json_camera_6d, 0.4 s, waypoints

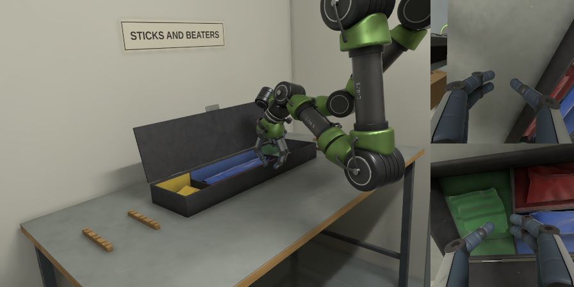R 295 -3 1602, 11 96 26, -72 26 -65, 26, tips 0 -22 146, 12 22 147, -12 21 147. L 186 63 1135, 8 97 24, -82 -7 57, 26, tips 0 22 146, 12 -21 147, -12 -21 147. Base. Camera 1295, -8 -97 -24
{"right": {"position": [0.295, -0.003, 1.602], "rotation": [0.687, 0.119, -0.717, -0.719, 0.257, -0.646], "gripper": 0.026, "thumb": [0.000, -0.022, 0.146], "index": [0.012, 0.022, 0.147], "middle": [-0.012, 0.021, 0.147]}, "left": {"position": [0.186, 0.063, 1.135], "rotation": [-0.566, 0.239, -0.789, -0.820, -0.069, 0.568], "gripper": 0.026, "thumb": [0.000, 0.022, 0.146], "index": [0.012, -0.021, 0.147], "middle": [-0.012, -0.021, 0.147]}, "base": [0.000, 0.000, 0.000]}

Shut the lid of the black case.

{"right": {"position": [0.290, -0.071, 1.584], "rotation": [0.686, 0.118, -0.718, -0.719, 0.257, -0.646], "gripper": 0.026, "thumb": [0.000, -0.023, 0.146], "index": [0.012, 0.021, 0.147], "middle": [-0.012, 0.021, 0.147]}, "left": {"position": [0.180, -0.005, 1.118], "rotation": [-0.568, 0.238, -0.788, -0.819, -0.070, 0.570], "gripper": 0.026, "thumb": [0.000, 0.022, 0.146], "index": [0.012, -0.021, 0.147], "middle": [-0.012, -0.021, 0.147]}, "base": [0.000, 0.000, 0.000]}
